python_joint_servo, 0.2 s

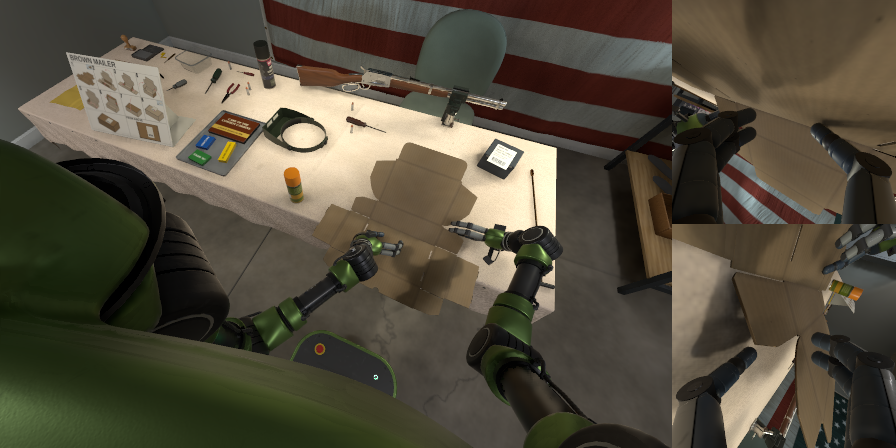R joints 14 22 67 29 -74 -115, 643 -176 790, 15 89 -42, -38 45 81, 60, tips 0 -39 146, 12 38 146, -12 38 146. L joints -29 -11 103 -39 -57 -45, 524 22 769, 66 -50 -56, 38 87 -31, 60, tips 0 39 146, 12 -38 147, -12 -38 147. Torso joints 574. Base. Head 24 60. Camera 91 26 1563, 46 20 -87, 41 -91 0
right.servo_j([0.240, 0.383, 1.177, 0.513, -1.300, -2.014])
right.gripper.move(0.060)
right.move_thumb(0.000, -0.039, 0.146)
right.move_index(0.012, 0.038, 0.146)
right.move_middle(-0.012, 0.038, 0.146)
left.servo_j([-0.505, -0.196, 1.806, -0.673, -0.991, -0.793])
left.gripper.move(0.060)
left.move_thumb(0.000, 0.039, 0.146)
left.move_index(0.012, -0.038, 0.147)
left.move_middle(-0.012, -0.038, 0.147)
torso.move(0.574)
base.move(0.000, 0.000, 0.000)
head.move(0.420, 1.048)

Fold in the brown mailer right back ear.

right.servo_j([0.241, 0.383, 1.182, 0.502, -1.329, -1.993])
right.move_thumb(0.000, -0.038, 0.146)
left.servo_j([-0.494, -0.193, 1.786, -0.642, -0.990, -0.802])
left.gripper.move(0.073)
left.move_thumb(0.000, 0.051, 0.146)
head.move(0.417, 1.048)
